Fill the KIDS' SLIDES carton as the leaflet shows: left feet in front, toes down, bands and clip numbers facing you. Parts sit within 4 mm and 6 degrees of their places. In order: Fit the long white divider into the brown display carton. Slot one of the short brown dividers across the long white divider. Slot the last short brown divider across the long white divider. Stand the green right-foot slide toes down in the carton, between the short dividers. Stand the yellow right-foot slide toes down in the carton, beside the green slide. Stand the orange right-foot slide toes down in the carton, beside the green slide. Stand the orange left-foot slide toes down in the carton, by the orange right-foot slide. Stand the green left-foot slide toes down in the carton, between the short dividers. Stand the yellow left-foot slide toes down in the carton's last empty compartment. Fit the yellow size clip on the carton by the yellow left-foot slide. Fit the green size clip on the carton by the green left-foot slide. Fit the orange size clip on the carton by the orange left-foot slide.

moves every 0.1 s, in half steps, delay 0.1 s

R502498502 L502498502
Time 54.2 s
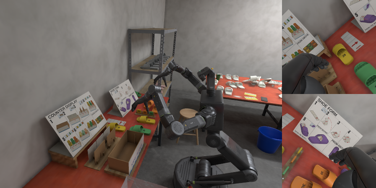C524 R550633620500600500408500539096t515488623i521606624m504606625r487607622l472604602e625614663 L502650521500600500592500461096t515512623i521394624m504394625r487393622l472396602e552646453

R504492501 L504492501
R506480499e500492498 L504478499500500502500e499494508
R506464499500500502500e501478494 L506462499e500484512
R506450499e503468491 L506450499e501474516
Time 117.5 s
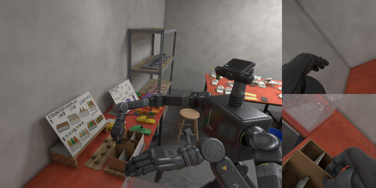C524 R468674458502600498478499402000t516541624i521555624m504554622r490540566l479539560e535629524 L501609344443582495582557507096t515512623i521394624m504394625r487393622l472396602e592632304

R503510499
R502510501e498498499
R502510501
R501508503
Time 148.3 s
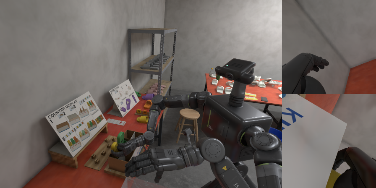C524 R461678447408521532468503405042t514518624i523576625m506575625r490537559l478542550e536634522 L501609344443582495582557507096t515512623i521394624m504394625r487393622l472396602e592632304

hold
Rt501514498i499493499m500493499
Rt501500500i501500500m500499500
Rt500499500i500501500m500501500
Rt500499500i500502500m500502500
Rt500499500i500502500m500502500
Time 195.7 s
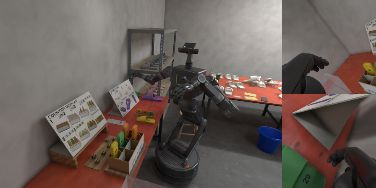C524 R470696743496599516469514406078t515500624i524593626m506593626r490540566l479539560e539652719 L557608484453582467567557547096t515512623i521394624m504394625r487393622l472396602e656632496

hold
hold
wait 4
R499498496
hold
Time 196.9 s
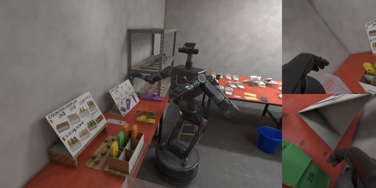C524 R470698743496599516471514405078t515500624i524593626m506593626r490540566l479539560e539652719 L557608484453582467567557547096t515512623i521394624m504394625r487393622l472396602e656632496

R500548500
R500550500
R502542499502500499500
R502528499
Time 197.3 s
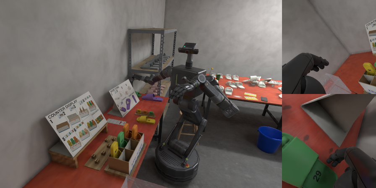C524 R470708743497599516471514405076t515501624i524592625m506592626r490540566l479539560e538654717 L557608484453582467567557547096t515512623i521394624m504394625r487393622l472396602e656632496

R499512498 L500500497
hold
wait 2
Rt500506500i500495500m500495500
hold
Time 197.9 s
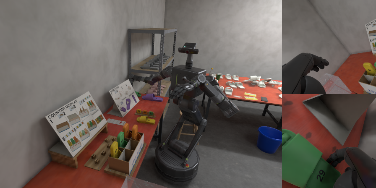C524 R470710743497599516471514405076t515501624i524592625m506592626r490540566l479539560e537654717 L557608484453582467567557547096t515512623i521394624m504394625r487393622l472396602e656632496

Rt500506500m500495500
Rt500506500i500495500m500495500
Rt500501500m500495500
Rt500502501i499500500m500500499
Rt501513500i499496500m500496499r500501499l500501499
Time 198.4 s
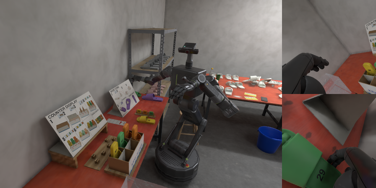C524 R470710743497599516471515405065t515505624i524586625m506585626r490540566l479539560e537654717 L557608484453582467567557547096t515512623i521394624m504394625r487393622l472396602e656632496

Rt502525498i499491500m500491498r500500497l501500497
Rt502532495i499486499m500486498
Rt502529495i499485499r500500497l501501497
R500492497t502530495i499483499m500484497r500500497l501500497
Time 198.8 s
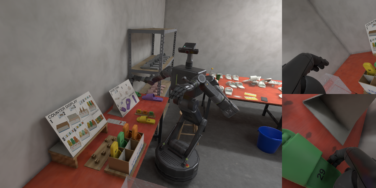C524 R470710743497599516471515405058t515511624i523585625m506585625r490540563l479539557e537654717 L557608484453582467567557547096t515512623i521394624m504394625r487393622l472396602e656632496

R500482497r500500497
R502468496500500503500r500500497l500500498
R506456491501500504500r500500497l500500498
R513448483500504507500
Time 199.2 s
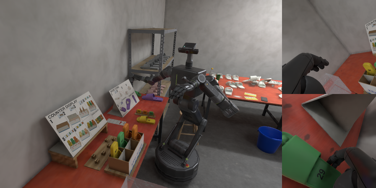C524 R470704743495599516471514405052t515514624i523582626m506581625r491540559l479540554e540654718 L557608484453582467567557547096t515512623i521394624m504394625r487393622l472396602e656632496

R521448475498506511500i499487498r500501498l500501498
R531448468497510517500
R540446459498514521500
R548444454497516524500t501523495r499501499l500501499e583552482
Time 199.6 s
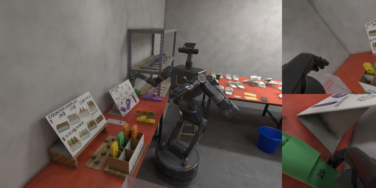C524 R476694737485598516463509408048t515517624i523580625m506580624r491541557l479540552e552664716 L557608484453582467567557547096t515512623i521394624m504394625r487393622l472396602e656632496

R553440447495520528500t502528493i499483497m499484497e586550476
R556438440491522529500e590546470
R556434433488522528500r500502499l500501499e586542466
R551436424486520525500e569540456
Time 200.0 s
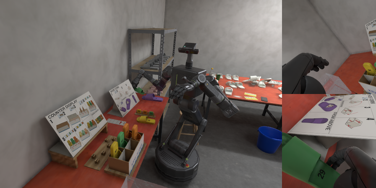C524 R487681725468594515448496414045t515518624i523578625m506578625r490541556l478541551e570673710 L557608484453582467567557547096t515512623i521394624m504394625r487393622l472396602e656632496

R544438414482518523500
R534444407480514520500
R522452403478508513500
R510460397474504509500
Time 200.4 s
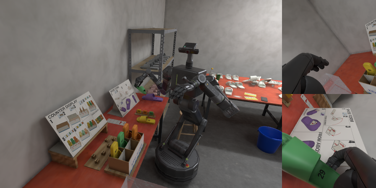C524 R494670707456590507441477422044t515518624i523578625m506577625r490543556l478542551e577681699 L557608484453582467567557547096t515512623i521394624m504394625r487393622l472396602e656632496

R498468394472498503500
R489476392473494500500e474520460
R481480391475492496500e464518464
R477484391477490492500t501527493m500487497e461512469
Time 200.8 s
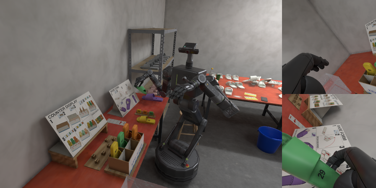C524 R493664684456589489443463426044t515518624i523577625m506577625r490543556l478542551e573685691 L557608484453582467567557547096t515512623i521394624m504394625r487393622l472396602e656632496

R474486391477488489500e455508475
R474488391481486487500e453506475
R474488391483486487500e448504476
R474488388489486488500e447500474
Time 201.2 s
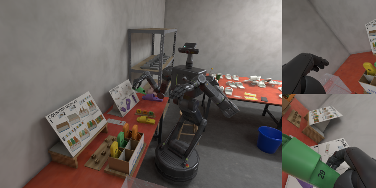C524 R488662661465590473447458427044t514518624i523577625m506577625r490543556l478542551e563686686 L557608484453582467567557547096t515512623i521394624m504394625r487393622l472396602e656632496

R476488387495486489500e444500473
R477486386500488493500
R480486386502490496500
R483486390504490499500
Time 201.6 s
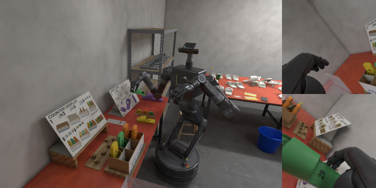C524 R483660637474592470450460423044t514518624i523577625m506577625r490543556l478542551e551686680 L557609483453582467567557547096t515512623i521394624m504394625r487393622l472396602e656632496

R488486398507492503500e447492464
R491488415508494504500e456494465
R494490433506496505500e466494470
R495492459505498504500
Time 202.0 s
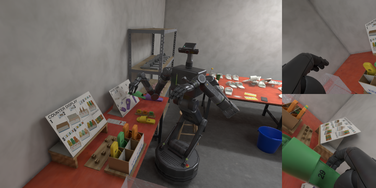C524 R481658619473593473455464419044t514518624i523577625m506577625r490543556l478542551e542684674 L557609483453582467567557547096t515512623i521394624m504394625r487393622l472396602e656632496

hold
R500498497
R501500502498500501500
hold
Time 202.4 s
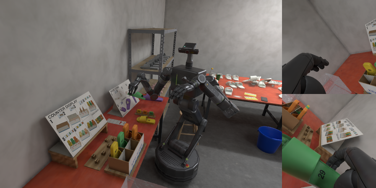C524 R481657617472593474455464418044t514518624i523577625m506577625r490543556l478542551e541684673 L557609483453582467567557547096t515512623i521394624m504394625r487393622l472396602e656632495

hold
Rt503527493
hold
R500498503
hold
R500500503
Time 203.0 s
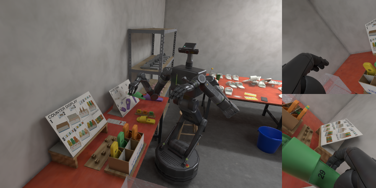C524 R481657617472592474456463418044t514518624i523577625m506577625r490543556l478542551e541684673 L557609483453582467567557547096t515512623i521394624m504394625r487393622l472396602e656632496

hold
hold
hold
B501502499
B502506497
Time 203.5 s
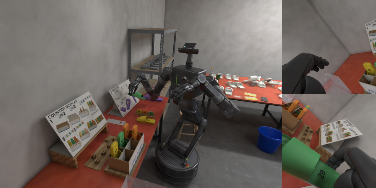C524 R481657617472592474455463418044t514518624i523577625m506577625r490543556l478542551e541684673 L557608483453582467567557547096t515512623i521394624m504394625r487393622l472396602e656632495

B504513493
B507520489
B510527486
B512533483
